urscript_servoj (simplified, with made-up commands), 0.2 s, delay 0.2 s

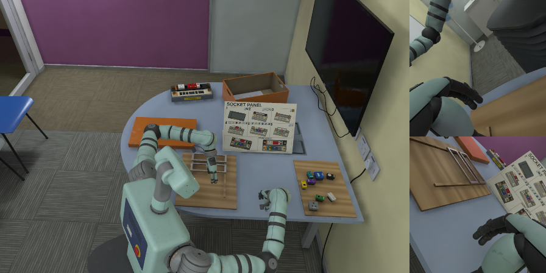R joints 73 31 -39 78 101 -87 0, 595 -20 103, 0 0 -100, 28 96 0, 56, tips 13 5 105, 20 73 106, 6 73 105. L joints 58 78 -40 112 141 -85 -33, 439 223 132, 0 0 -100, 17 99 0, 54, tips 13 -6 104, 20 -72 105, 5 -73 106. Torso joints 161. Base. Camera -128 -693 1419, 36 63 -68, 88 -48 2
right: servoj([1.2706, 0.5386, -0.6786, 1.3637, 1.7598, -1.5241, -0.0079])
right: rq_move(78)
right: set_thumb([0.013, 0.005, 0.105])
right: set_index([0.020, 0.073, 0.106])
right: set_middle([0.006, 0.073, 0.105])
left: servoj([1.0089, 1.3642, -0.6998, 1.9631, 2.4673, -1.4889, -0.5789])
left: rq_move(86)
left: set_thumb([0.013, -0.006, 0.104])
left: set_index([0.020, -0.072, 0.105])
left: set_middle([0.005, -0.073, 0.106])
set_torso([0.161])
set_base([0.000, 0.000, 0.0000])

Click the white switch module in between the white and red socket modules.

right: servoj([1.2706, 0.5389, -0.6790, 1.3660, 1.7594, -1.5243, -0.0060])
right: rq_move(79)
right: set_index([0.020, 0.073, 0.105])
left: servoj([1.0076, 1.3660, -0.6988, 1.9646, 2.4678, -1.4880, -0.5797])
left: rq_move(87)
set_base([0.103, -0.074, 0.0465])
